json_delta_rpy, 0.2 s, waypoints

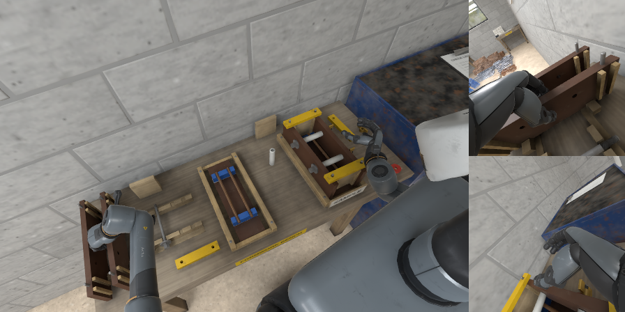R 423 -435 193, 98 3 -21, 3 -100 -1, 61, tips 17 8 124, 27 85 125, 6 86 124, -13 40 66. L 611 465 90, 21 -3 -98, -21 -98 -2, 23, tips 17 -25 124, 25 -65 125, 6 -65 125, -14 -66 121. Base. Camera 99 185 931, 52 -23 -82, -53 -84 -10

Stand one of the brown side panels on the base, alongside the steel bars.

{"right": {"position": {"x": -0.1, "y": -0.2, "z": 0.0}, "thumb": {"thumb_x": 0.1, "thumb_y": -0.5, "thumb_z": 0.0}, "index": {"index_x": -0.4, "index_y": 0.2, "index_z": 0.0}, "ring": {"ring_x": 0.0, "ring_y": 0.0, "ring_z": 0.1}}, "left": {"position": {"x": -0.5, "y": 0.0, "z": -0.8}, "grip": 0.15, "thumb": {"thumb_x": 0.0, "thumb_y": -5.0, "thumb_z": 0.0}, "index": {"index_x": 0.0, "index_y": 5.0, "index_z": 0.0}, "middle": {"middle_x": 0.0, "middle_y": 5.0, "middle_z": 0.0}, "ring": {"ring_x": 0.0, "ring_y": 5.0, "ring_z": 0.0}}}
